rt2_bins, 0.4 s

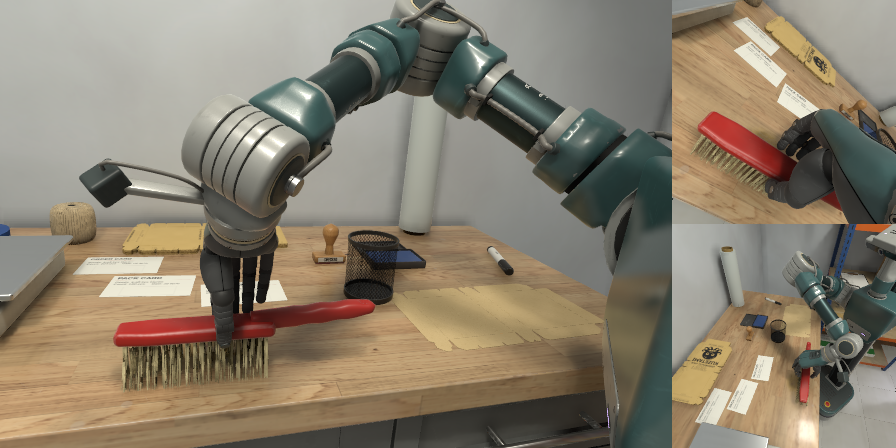R 461 50 61, 1 -1 -100, 71 -70 1, 39, tips 15 18 125, 21 72 126, 4 72 125, -12 72 122, -28 74 109. Camera 167 353 296, 46 -84 -28, -87 -50 8

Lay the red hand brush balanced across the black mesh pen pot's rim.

0 128 128 128 128 128 128 206 128 131 128 128 123 128 128 124 128 128 123 128 128 123 128
